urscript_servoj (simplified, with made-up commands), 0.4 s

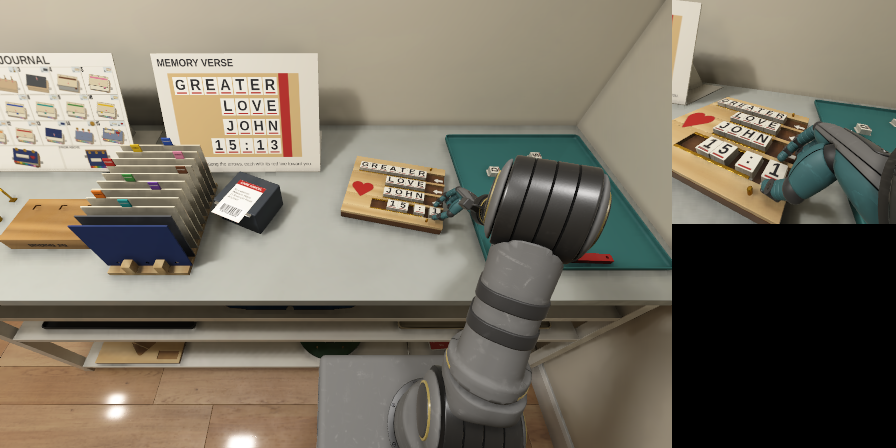R joints 9 28 -24 116 94 48 -75, 508 -90 44, 16 59 -79, 97 -26 -1, 19, tips 14 17 104, 14 58 106, 6 37 54. Torso joints 449. Base. Head 0 53. Camera 14 158 633, 61 0 -79, 0 -100 0
servoj([0.1504, 0.4944, -0.4208, 2.0238, 1.6367, 0.8346, -1.3100])
rq_move(196)
set_thumb([0.014, 0.017, 0.104])
set_index([0.014, 0.058, 0.106])
set_middle([0.006, 0.037, 0.054])
set_torso([0.449])
set_base([0.000, 0.000, 0.0000])
set_head([-0.0009, 0.9189])

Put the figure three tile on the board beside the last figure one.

servoj([0.1585, 0.4768, -0.4809, 1.9823, 1.4089, 0.8871, -1.0862])
rq_move(182)
set_thumb([0.013, 0.014, 0.104])
set_index([0.013, 0.064, 0.106])
set_middle([0.006, 0.036, 0.061])
set_base([0.000, 0.000, -0.0001])
